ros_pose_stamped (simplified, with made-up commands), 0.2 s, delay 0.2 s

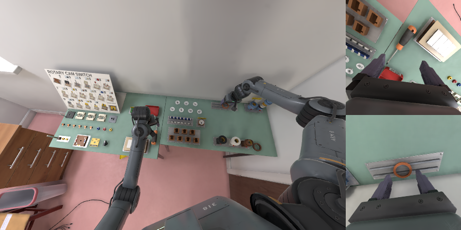R 480 -554 40, 16 -7 -99, 40 92 0, 65. L 461 46 126, 0 0 -100, 0 100 0, 94. Base. Camera 215 -19 821, 37 -13 -92, -33 -94 0
right_pose: {position: {x: 0.4800, y: -0.5537, z: 0.0397}, orientation: {x: 0.201, y: 0.976, z: -0.018, w: 0.084}}
right_gripper: {position: 0.0645}
left_pose: {position: {x: 0.4612, y: 0.0455, z: 0.1260}, orientation: {x: 0.000, y: 1.000, z: 0.000, w: 0.000}}
left_gripper: {position: 0.0940}
base: {forward: 0.0000, left: 0.0000, turn_left: 0.000}

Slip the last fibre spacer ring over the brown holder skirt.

right_pose: {position: {x: 0.4798, y: -0.5534, z: 0.0237}, orientation: {x: 0.201, y: 0.976, z: -0.018, w: 0.084}}
left_pose: {position: {x: 0.4611, y: 0.0457, z: 0.1260}, orientation: {x: 0.000, y: 1.000, z: 0.000, w: 0.000}}
